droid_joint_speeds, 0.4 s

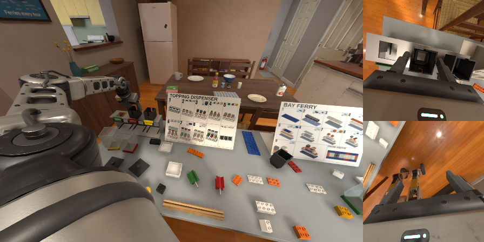R joints 103 79 -98 143 -85 91 -116, 270 -260 260, 0 0 -100, 0 -100 0, 110. L joints 77 91 -95 60 -81 54 3, 349 727 174, 29 20 -94, 57 -82 0, 70. Torso joints 474. Base. Head 45 38. Camera 101 61 580, 56 56 -61, 71 -71 0

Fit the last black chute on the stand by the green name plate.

[0.00, 0.00, 0.00, 0.00, 0.00, 0.00, 0.00, 0.00, 0.27, 0.01, 0.51, 0.18, -0.45, 0.81, 0.25, 0.36, 0.000, 0.000, 0.000, 0.000, 0.00, 0.00]
